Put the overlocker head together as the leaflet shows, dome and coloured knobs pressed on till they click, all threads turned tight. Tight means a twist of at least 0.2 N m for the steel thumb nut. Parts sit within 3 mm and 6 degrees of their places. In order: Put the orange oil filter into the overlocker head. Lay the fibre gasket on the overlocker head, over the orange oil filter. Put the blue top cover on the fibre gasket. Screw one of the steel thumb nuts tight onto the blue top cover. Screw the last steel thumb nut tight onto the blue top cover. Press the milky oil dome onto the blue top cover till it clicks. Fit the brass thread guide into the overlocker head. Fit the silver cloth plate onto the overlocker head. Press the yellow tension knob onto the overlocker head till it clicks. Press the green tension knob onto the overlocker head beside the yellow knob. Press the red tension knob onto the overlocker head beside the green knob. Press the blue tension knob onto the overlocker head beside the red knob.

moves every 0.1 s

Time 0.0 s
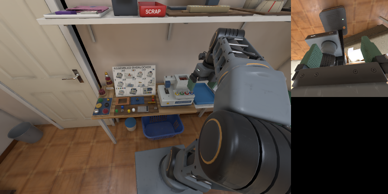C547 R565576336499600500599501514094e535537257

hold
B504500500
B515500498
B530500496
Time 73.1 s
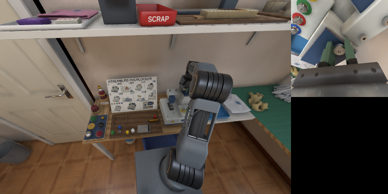C547 R574628385499600500415499553025e551551308

R499500501500535500500
R499500501500551500500
R499500501500558500500
R499500501500560500500
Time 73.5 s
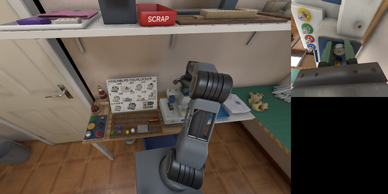C547 R574628385499600500465499594025e551551308

R499500501500560499500
R499500501500560499500
R499500501501560500500
R499500501501559500500
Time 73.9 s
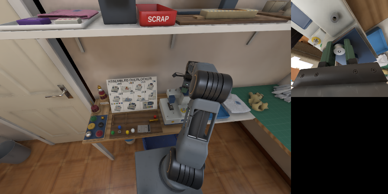C547 R574628385500600500550500587025e551551308

R499500501501560500500
R499500501501560500500
R499500501501560500500
R500500502501559500500
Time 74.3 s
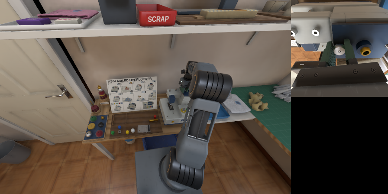C547 R574628385500600500599500517025e551551308

R500500502501560499500
R500500502501560499500
R500500502501560500500
R500500501501560500500
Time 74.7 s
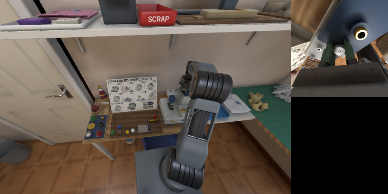C547 R574628385500600500576500435025e551551308

R500500501500560500500
R500500501500560500500
R500500501500560500500
R500500501500560500500
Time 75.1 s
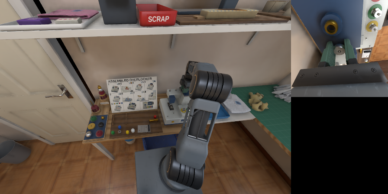C547 R574628385499600500497500400025e551551308

R500500501500559500500
R500500501500559500500
R500500501500560500500
R500500501500559500500
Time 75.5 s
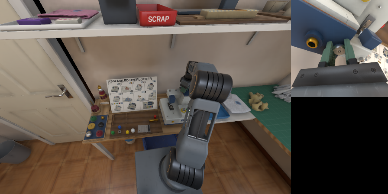C547 R574628385499600500421499438025e551551308

R500500501501559500500
R500500501500555499500
R500500500500535500500
R500500500501513500500
